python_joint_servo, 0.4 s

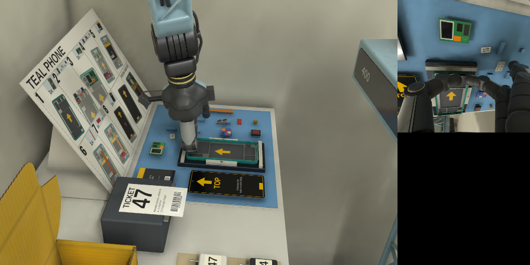R joints -8 56 -37 126 64 22 12, 466 -248 25, -14 -15 -98, -3 -99 15, 5, tips 0 -16 158, 30 100 174, 0 12 160, -30 100 174. Torso joints 584. Camera 475 609 618, -2 -83 -55, -100 1 2
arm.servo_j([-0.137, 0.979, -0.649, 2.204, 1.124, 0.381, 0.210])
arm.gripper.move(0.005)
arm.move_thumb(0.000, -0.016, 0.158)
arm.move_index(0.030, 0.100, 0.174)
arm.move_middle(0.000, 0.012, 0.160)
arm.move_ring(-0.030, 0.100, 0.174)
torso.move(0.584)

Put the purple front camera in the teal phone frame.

arm.gripper.move(0.008)
arm.move_thumb(0.000, -0.018, 0.158)
arm.move_middle(0.000, 0.014, 0.161)
